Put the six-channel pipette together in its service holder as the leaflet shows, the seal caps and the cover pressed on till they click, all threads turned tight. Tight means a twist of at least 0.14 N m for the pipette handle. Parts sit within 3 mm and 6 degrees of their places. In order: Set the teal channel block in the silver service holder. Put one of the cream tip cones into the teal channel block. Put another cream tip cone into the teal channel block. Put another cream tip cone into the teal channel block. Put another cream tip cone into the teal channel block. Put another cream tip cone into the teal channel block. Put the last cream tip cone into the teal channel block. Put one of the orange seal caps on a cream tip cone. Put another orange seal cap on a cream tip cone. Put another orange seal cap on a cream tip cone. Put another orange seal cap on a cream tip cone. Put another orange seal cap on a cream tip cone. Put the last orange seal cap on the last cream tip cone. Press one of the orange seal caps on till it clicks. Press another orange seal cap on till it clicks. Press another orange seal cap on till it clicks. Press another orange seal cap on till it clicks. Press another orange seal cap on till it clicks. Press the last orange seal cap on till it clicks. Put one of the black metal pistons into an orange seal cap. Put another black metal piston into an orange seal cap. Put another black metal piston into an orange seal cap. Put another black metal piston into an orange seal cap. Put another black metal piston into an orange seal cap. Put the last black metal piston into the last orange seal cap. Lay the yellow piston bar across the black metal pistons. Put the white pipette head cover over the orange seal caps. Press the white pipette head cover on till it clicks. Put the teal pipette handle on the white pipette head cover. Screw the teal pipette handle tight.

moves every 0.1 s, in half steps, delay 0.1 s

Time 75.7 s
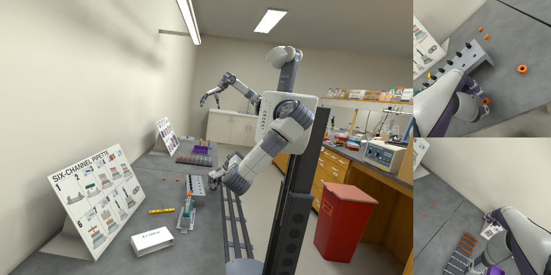C513 R509530608500600500400500500096t515488623i521606624m504606625r487607622l472604602e600514646 L525640533500600500600500506003t515466625i515440626m507456569r490460561l479460555e540591451

L475440444e470478446
L463446417e472474420
L456458403i501508498m500499498r500499499l500499499e478470403
L454460399500500502500e484464397
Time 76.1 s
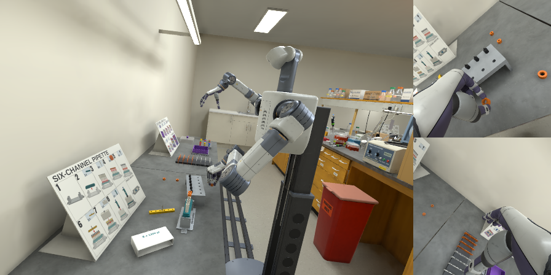C513 R509530608500600500400500500096t515488623i521606624m504606625r487607622l472604602e600514646 L521629523500600500600500506003t515467625i516440626m507456566r490459558l478459553e535587441

L456460399e490458396
L456460399498500502500e498454396
L456462397e504448395
L456462397e510444395
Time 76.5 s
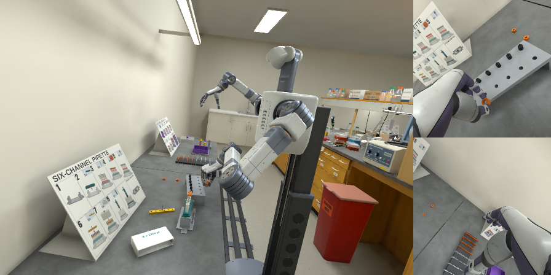C513 R509530608500600500400500500096t515488623i521606624m504606625r487607622l472604602e600514646 L512621502499600500600501505004t515467625i515440626m507455565r490458558l478458552e533579420

L456462399500500502500e518440398
L456460399e526436402
L456460397e533430405
L456460397e539428411
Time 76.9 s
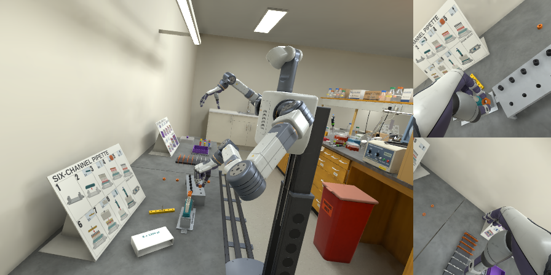C513 R509530608500600500400500500096t515488623i521606624m504606625r487607622l472604602e600514646 L503613481498600500600502505004t515467625i515440626m507455565r490458558l478458552e537566399

L458474407500500502500e542434424
L463494419
L473518442
L485538467
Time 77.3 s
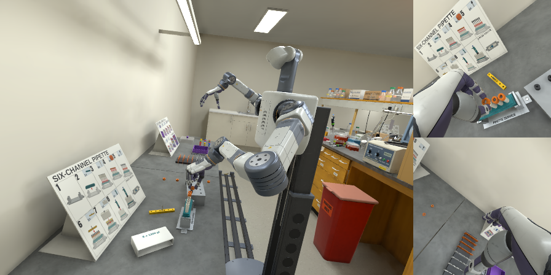C513 R509530608500600500400500500096t515488623i521606624m504606625r487607622l472604602e599514646 L494608462497600500600503505004t515467625i515440626m507455565r490458558l478458552e545553383

L495540486
hold
L500506500
hold
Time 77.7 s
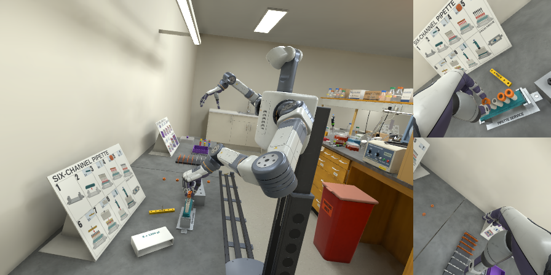C513 R509530608500600500400500500096t515488623i521606624m504606625r487607622l472604602e599514646 L493614458497600500600503505004t515467625i515440626m507455565r490458558l478458552e548553381

hold
L501500514498500502500
L502502526
L502508522
L501512508
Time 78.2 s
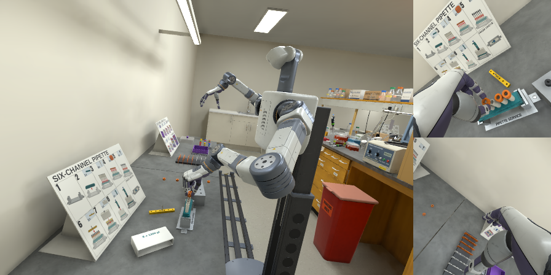C513 R509530608500600500400500500096t515488623i521606624m504606625r487607622l472604602e599514646 L493615461496600499600504505004t515467625i515440626m507455565r490458558l478458552e546556384

L500512502
L500510500
L500510498
L500508500
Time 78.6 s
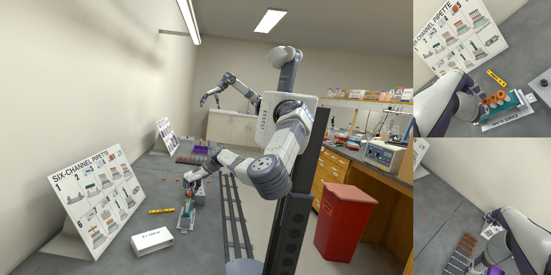C513 R509530608500600500400500500096t515488623i521606624m504606625r487607622l472604602e599514646 L493617461496600499600504505004t515467625i515440626m507455565r490458558l478458552e547557384

L500504500
L500502500
hold
hold
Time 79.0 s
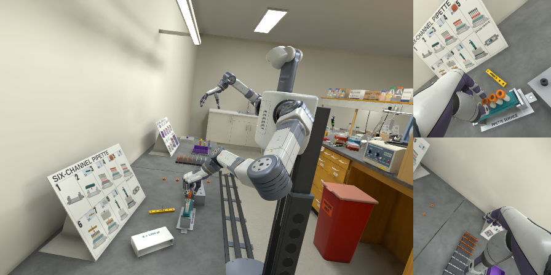C513 R509530608500600500400500500096t515488623i521606624m504606625r487607622l472604602e599514646 L493618461496600499600504505004t515467625i515440626m507455565r490458558l478458552e547557384

L500500500t501496499i500504499
L500498500t500501500i500501500
Lt500502500i500498500
L500494500t500504500i500496500
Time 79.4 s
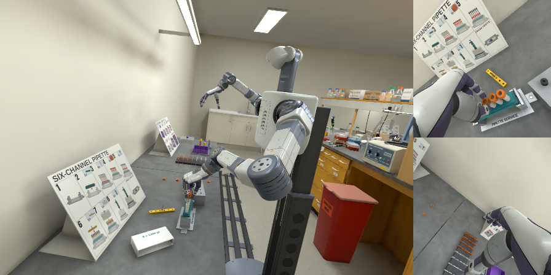C513 R509530608500600500400500500096t515488623i521606624m504606625r487607622l472604602e599514646 L493617461496600499600504505005t515467625i515439626m507455565r490458558l478458552e547557384

L500472500t500507499i499492499m500500502r500500502l500500501
L500450502t500505499i499494499m500502504r500501504l501502503e490478495
L503444518500502500500i500497500m500500503l500501502
L511456539500506500500t501500500m500502504r500500504l501502503
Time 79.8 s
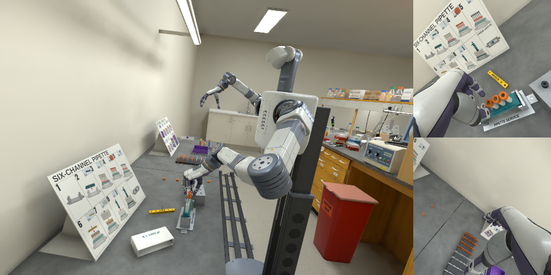C513 R509530608500600500400500500096t515488623i521606624m504606625r487607622l472604602e599514646 L493612461496600499600504505014t514473624i515433625m507456567r490459560l478459554e546555384

L520480571500510500500i500501500m500502504l501502503
L525504592500512500500m500501504r500500502
L529518606500516498500r500500502l500500502e448548578
L529524608500516498500m499499502e451546584
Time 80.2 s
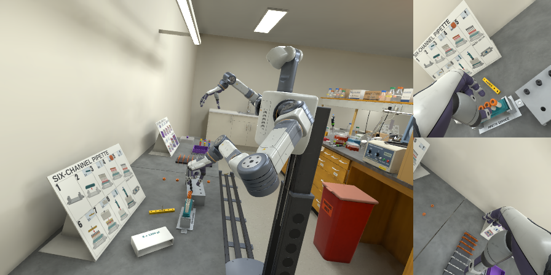C513 R509530608500600500400500500096t515488623i521606624m504606625r487607622l472604602e599514646 L496607474496600500600504499013t515474624i515432626m507458572r490459564l479462557e539559391

L529526608500516498500r500500502l500500501e457544590
L531528610500516498500r500501501l500500501e465546593
L531526608500516500500m500499501e471540595
L531526606500516500500e477536594
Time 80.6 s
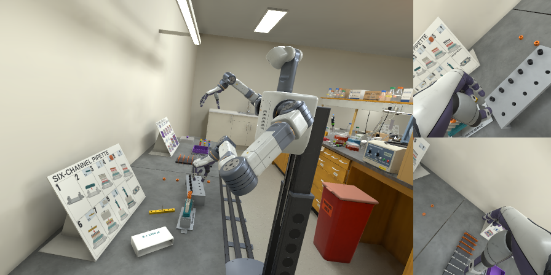C513 R509530608500600500400500500096t515488623i521606624m504606625r487607622l472604602e599514646 L502612496497600500599503488014t515474624i515433626m506457573r490459566l479462559e530568409

L529526606500516498500e482532596
L529526608500516498500e488528595
L531526608500516498500e492524597
L531526608502516500500e496520595
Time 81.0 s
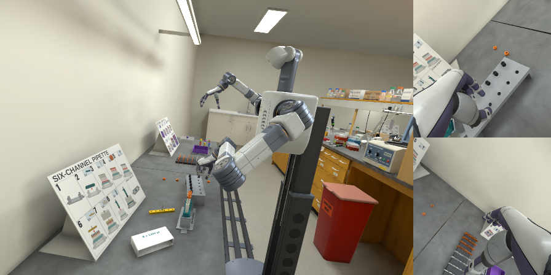C513 R509530608500600500400500500096t515488623i521606624m504606625r487607622l472604602e599514646 L508618518498600499597502477014t515474624i515433626m506456574r490460566l479461559e526575429

L529526608502516500500e502518594
L529526608502516500500e506514596
L529526606500516498500e513512593
L528530602500514498500e537528585
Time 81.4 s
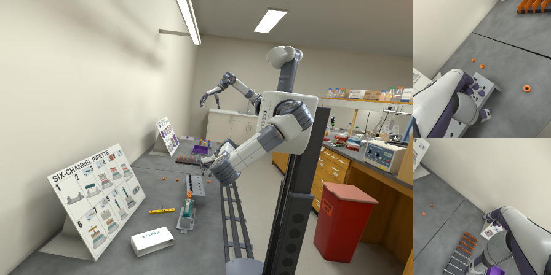C513 R509530608500600500400500500096t515488623i521606624m504606625r487607622l472604602e599514646 L514623540499600500594501466014t515474624i515433626m506456574r490460566l479461559e525579449

L523540584502512500500e560542567
L519550559502508500500e556540546
L511550531
L503542510500502500500
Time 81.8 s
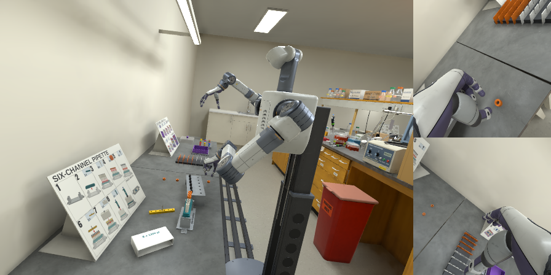C513 R509530608500600500400500500096t515488623i521606624m504606625r487607622l472604602e600514646 L519631558500600500591500458014t515474624i515433626m506456574r490460566l479461559e534585463

L498524500
L500510498
hold
hold
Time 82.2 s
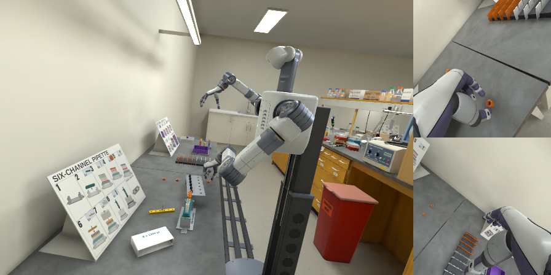C513 R509530608500600500400500500096t515488623i521606624m504606625r487607622l472604602e599514646 L519637559500600499590500457014t515474624i515433626m506456574r490460566l479461559e536587465

hold
L500516500502500500500e516512497
L500530500t500496500i501505500e530522496
L500530498e528518496
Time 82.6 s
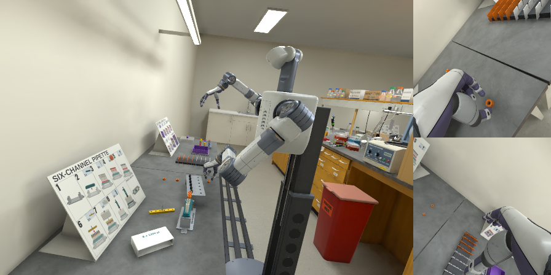C513 R509530608500600500400500500096t515488623i521606624m504606625r487607622l472604602e599514646 L519638559500600500590500457014t515474624i515433626m506456574r490460566l479461559e537587464

L500514498t500496500i500506500
Lt500496500i500505500
L500502500i500506500
Lt500496500i501506500
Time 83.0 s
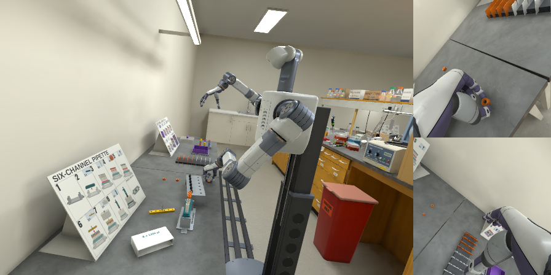C513 R509530608500600500400500500096t515488623i521606624m504606625r487607622l472604602e600514646 L519641559500600500590500457006t515469624i516439626m506456574r490460566l479461559e541590464

L500502500t500498499i501504498
Lt500493498i501508497m500500497r500500497l500499498
Li501507497l501500497
Lt501492498i501507498m500500497r500500497l501499497
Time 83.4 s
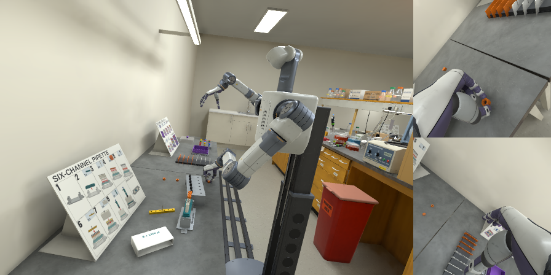C513 R509530608500600500400500500096t515488623i521606624m504606625r487607622l472604602e600514646 L519642559500600501590501457005t515468624i516441625m506456573r490460565l478461559e541590464

L500490500t501492498m500500497r500500497l501499498
L500470500m500500497r500500497l500500498
L495450488m500500497r500500497l500500498
L491436469500496500500
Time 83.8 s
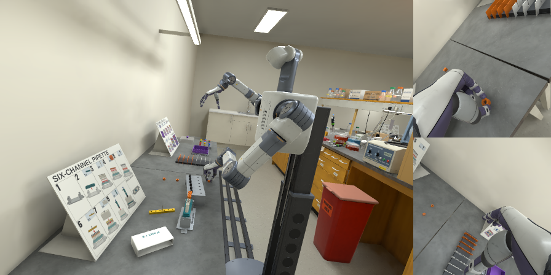C513 R509530608500600500400500500096t515488623i521606624m504606625r487607622l472604602e600514646 L519639559500600500590500457004t515468624i516441626m506456569r490460561l479460555e541590464

L483438439500492500500m500500497r500499498l500499498
L477450414500488502500e480494427
L471466394500486502500e483494411
L471470386500484500500m500500498r499499499l500499499e490492404
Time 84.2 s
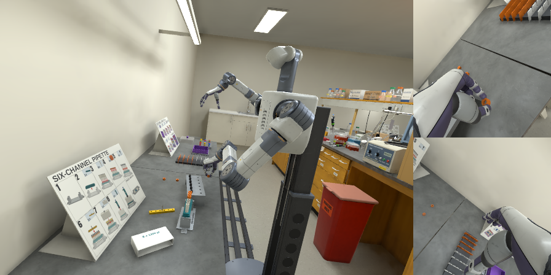C513 R509530608500600500400500500096t515488623i521606624m504606625r487607622l472604602e600514646 L515627545499600501593501463004t515468624i516441626m506456566r490459559l479459553e537588450

L471472388500484500500e498490404
L469472388498484500500e502486404
L469474388498486500500e504482405
L469474388498486502500e508476403
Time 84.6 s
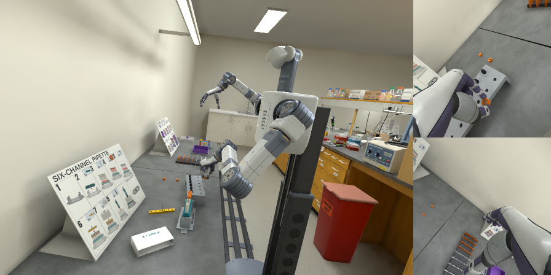C513 R509530608500600500400500500096t515488623i521606624m504606625r487607622l472604602e600514646 L510622525498600501596502472004t515468624i516441626m506456564r490459558l478459552e537587435

L471474388500484502500e512472405
L471472388500484500500e518468404
L471474388500484500500e521462406
L471474388498486502500
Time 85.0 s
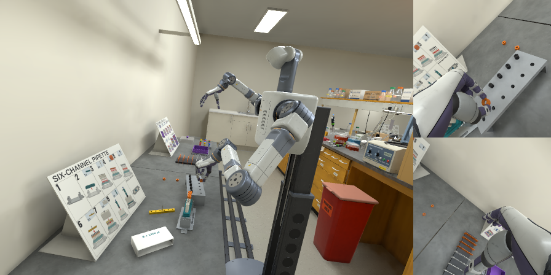C513 R509530608500600500400500500096t515488623i521606624m504606625r487607622l472604602e600514646 L504616502498600501598502482004t515468624i516441626m506456564r490459558l478459552e539581415

L469472386498484502500
L471472388500484500500
L469474388500484500500e537440415
L471474388500486502500e540432419
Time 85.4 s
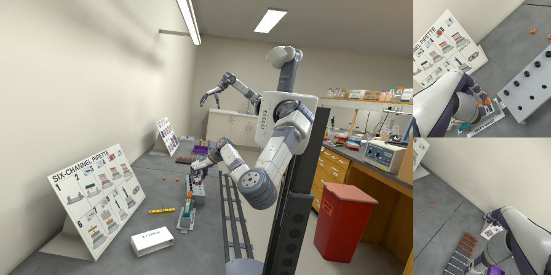C513 R509530608500600500400500500096t515488623i521606624m504606625r487607622l472604602e600514646 L499610479497600500600503493004t515468624i516441626m506456564r490459558l478459552e546572396

L472482396500486502500
L477502410500488500500
L483526433500490500500
L489542463
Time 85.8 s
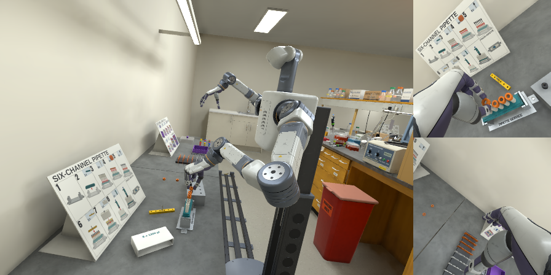C513 R509530608500600500400500500096t515488623i521606624m504606625r487607622l472604602e600514646 L493608456496600500600504504004t515468624i516441626m506456564r490459558l478459552e556559381

L495540484
L500522496
hold
hold
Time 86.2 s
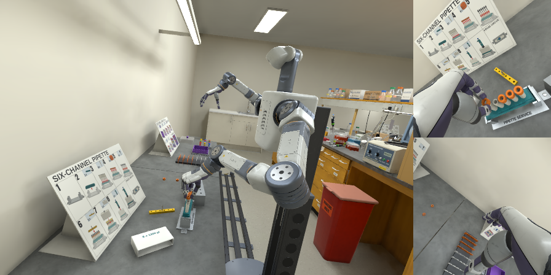C513 R509530608500600500400500500096t515488623i521606624m504606625r487607622l472604602e600514646 L492614453496600500600504505004t515468624i516441626m506456564r490459558l478459552e558559380

L501500516
L502502528498500500500
L502508524
L501514510
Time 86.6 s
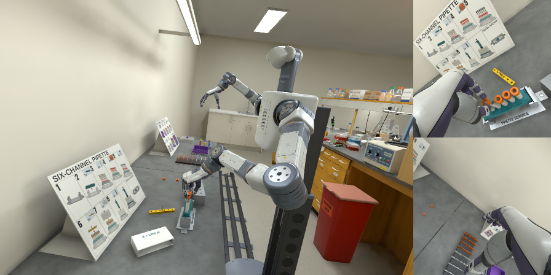C513 R509530608500600500400500500096t515488623i521606624m504606625r487607622l472604602e600514646 L492614456496600500600504505004t515468624i516441626m506456564r490459558l478459552e556562383

L500514500
L500512498
L500510498
L500508500
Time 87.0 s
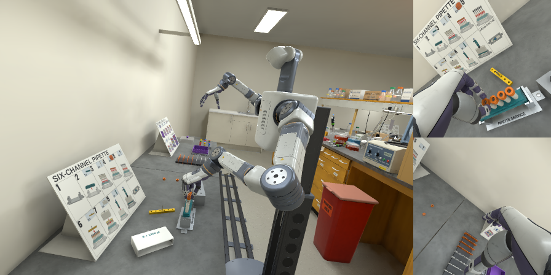C513 R509530608500600500400500500096t515488623i521606624m504606625r487607622l472604602e600514646 L492617457496600499600504505004t515468624i516441626m506456564r490459558l478459552e557563383

hold
hold
hold
Lt501494499i500505499r500499500
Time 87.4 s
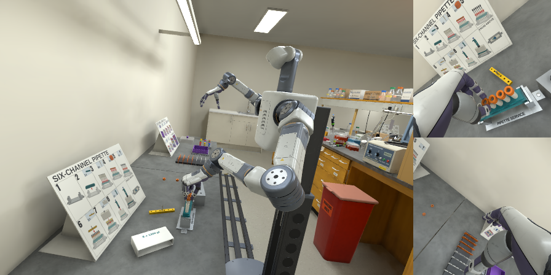C513 R509530608500600500400500500096t515488623i521606624m504606625r487607622l472604602e600514646 L492618457496600499600504505004t515468624i516441626m506456564r490459558l478459552e557563383

L500498500t500498500i500502500
Lt500501500i500499500r500501500
L500492500t500504500i500497500r500501500
L500464500t500505499i500495499e490484495
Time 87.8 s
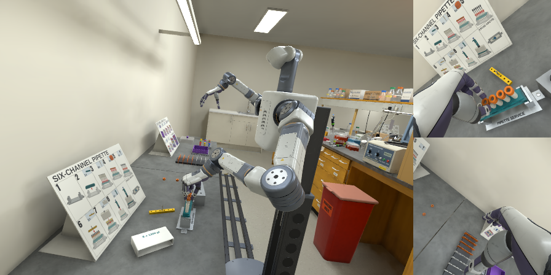C513 R509530608500600500400500500096t515488623i521606624m504606625r487607622l472604602e600514646 L492617457496600499600504505006t515468625i516440626m506456564r490458558l478459552e557563383

L498434502t500506500i500494500m500501504r500500503l500500502e481476493
L495428516t500502500m500500504r500500504l500500503e472486504
L493446537m500500503l501502505e462508525
L485476567m500500502r500500502l501502504e446534554
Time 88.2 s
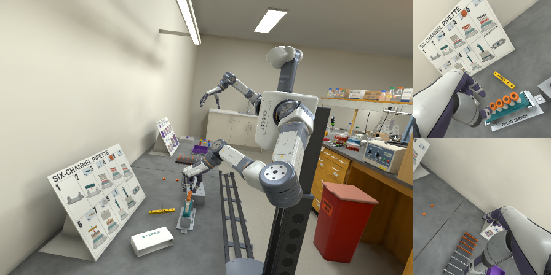C513 R509530608500600500400500500096t515488623i521606624m504606625r487607622l472604602e599514646 L492606459495600499600505505014t515474624i516433626m506456568r490459561l478459554e552561384

L479502592i499500499m500500502r500500502e436550579
L476522606500500498500m500500502r500500502l500500502e435556595
L477530608m500500502r500500502l500500502e442552601
L477534608500498498500m500500502r500500502e450544602
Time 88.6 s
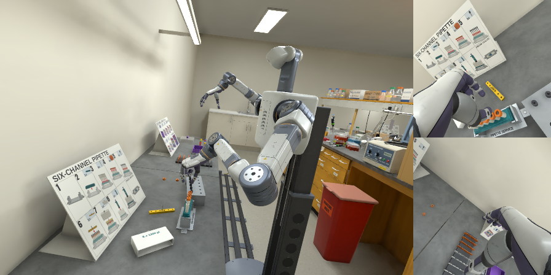C513 R509530608500600500400500500096t515488623i521606624m504606625r487607622l472604602e599514646 L488607477496600499600504505013t515473624i515433625m507456570r490459564l479461558e539571402

L476534606m500500502e456538604
L476534606m500500502r500501501e462530603
L478534606500500500500m500500502r500501501e468526601
L477532608m500500502e474518602
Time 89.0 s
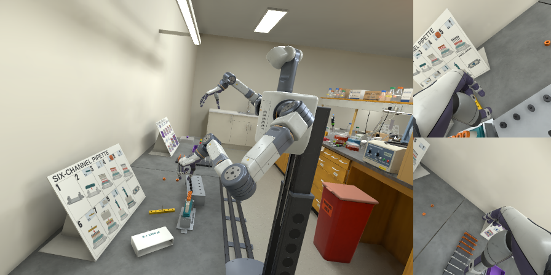C513 R509530608500600500400500500096t515488623i521606624m504606625r487607622l472604602e599514646 L483613496497600499600503506013t515473624i515433625m507457572r490459565l479461559e532577418

L476534606502500498500e478514602
L476534606e482508604
L478534606e486502603
L476532606500500500500
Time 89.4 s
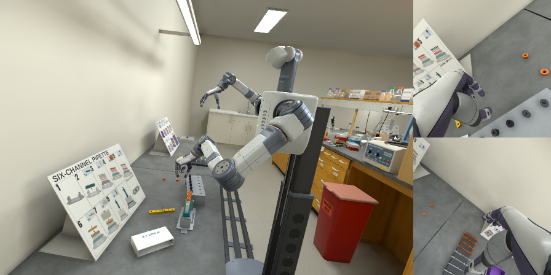C513 R509530608500600500400500500096t515488623i521606624m504606625r487607622l472604602e599514646 L478621520499600499600501506013t515473624i515433625m507457574r490460566l479461559e526580444

L476532606e484482606
L479534608e474460604
L478534604502500500500e470444603
L481542586e485452593
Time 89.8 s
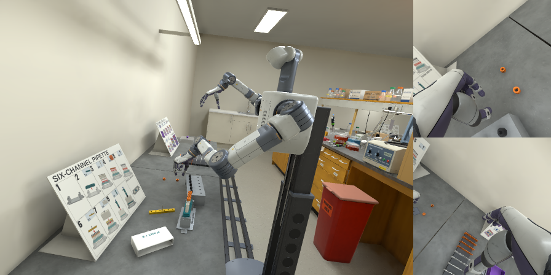C513 R509530608500600500400500500096t515488623i521606624m504606625r487607622l472604602e599514646 L474627539499600499600501506013t515473624i515433625m507457574r490460566l479461559e523576461

L485546561e506474578
L492540531
L497528510
L500514498500500500500
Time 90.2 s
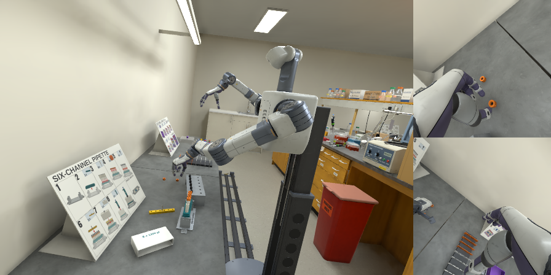C513 R509530608500600500400500500096t515488623i521606624m504606625r487607622l472604602e600514646 L471635553500600500600500506013t515473624i515433625m507457574r490460566l479461559e523569477

hold
hold
hold
hold
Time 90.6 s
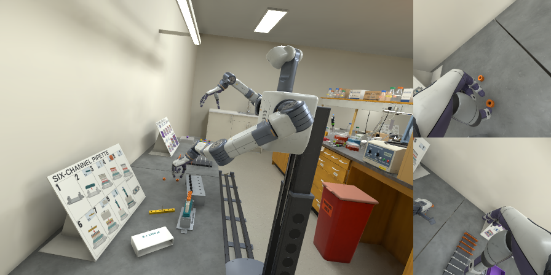C513 R509530608500600500400500500096t515488623i521606624m504606625r487607622l472604602e600514646 L470637553500600500600500506013t515473624i515433625m507457574r490460566l479461559e524570477

Le492492499
L500502500e484482499
Le482478499
L498514500
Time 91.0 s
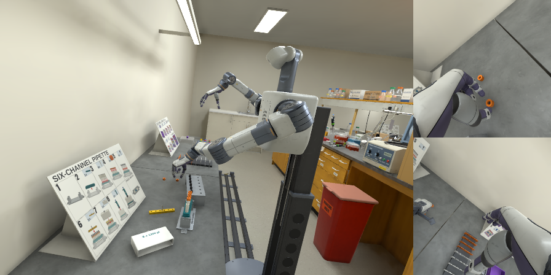C513 R509530608500600500400500500096t515488623i521606624m504606625r487607622l472604602e599514646 L471637553500600500600500506013t515473624i515433625m507457574r490460566l479461559e521567477

L500528500502502498500
L502528500e503498508
L500514500e493486507
Le487478507
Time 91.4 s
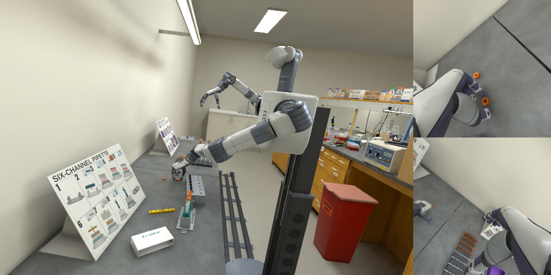C513 R509530608500600500400500500096t515488623i521606624m504606625r487607622l472604602e599514646 L471641553501600500600499505013t515473624i515433625m507457574r490460566l479461559e522567478

L500502500t499496500i500504500
L500502500
L500504500t500496500i500504500
Lt500496500i500504500
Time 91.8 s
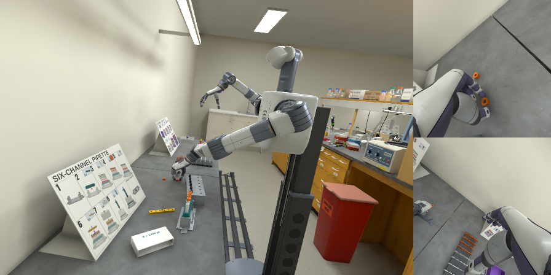C513 R509530608500600500400500500096t515488623i521606624m504606625r487607622l472604602e600514646 L470642553500600500600500505008t515470624i515436625m507457574r490460566l479461559e520565479

Lt500496500i500504500
Lt500496500i500505500
Lt500496500i501506500
Lt501498499i501504499
